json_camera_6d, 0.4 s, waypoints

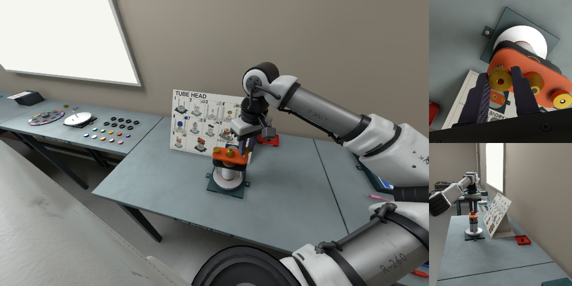R 106 21 478, 0 74 68, -89 31 -33, 26. Base. Camera 545, 0 -74 -68
{"arm": {"position": [0.106, 0.021, 0.478], "rotation": [0.451, 0.603, -0.658, -0.893, 0.306, -0.331], "gripper": 0.026}, "base": [0.000, 0.000, 0.000]}

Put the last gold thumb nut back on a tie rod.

{"arm": {"position": [0.105, 0.024, 0.481], "rotation": [0.457, 0.600, -0.656, -0.889, 0.311, -0.335], "gripper": 0.000}, "base": [0.000, 0.000, 0.000]}
